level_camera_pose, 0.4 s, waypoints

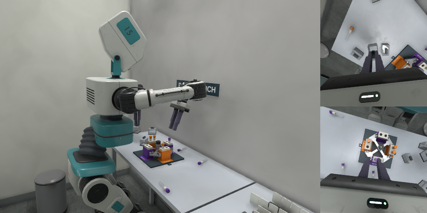R 89 353 1204, -29 94 -16, -59 -5 80, 25. L -154 399 1424, -1 100 -3, 97 0 -24, 11. Base. Camera 1232, 1 18 98, 100 -3 0
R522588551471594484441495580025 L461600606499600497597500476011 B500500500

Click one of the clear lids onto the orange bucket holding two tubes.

R533609567510599509435499576025 L480590580501599489574492434007
